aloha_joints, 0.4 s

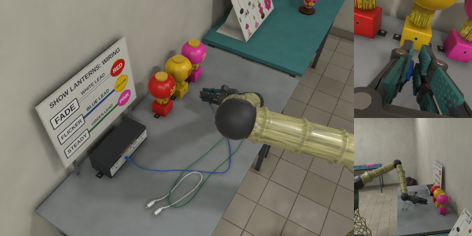R joints 110 29 -66 121 -11 74 -125, 288 -936 74, 43 -83 -34, -89 -46 0, 12. Torso joints 568. Base. Camera 924 -45 1142, -32 -58 -75, -88 47 1
[1.913, 0.515, -1.147, 2.107, -0.196, 1.289, -2.181, 0.10, 0.568, 0.000, 0.000, 0.000]

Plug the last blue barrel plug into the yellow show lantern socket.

[1.888, 0.540, -1.128, 2.048, -0.185, 1.306, -2.183, 0.06, 0.568, 0.000, 0.000, 0.000]
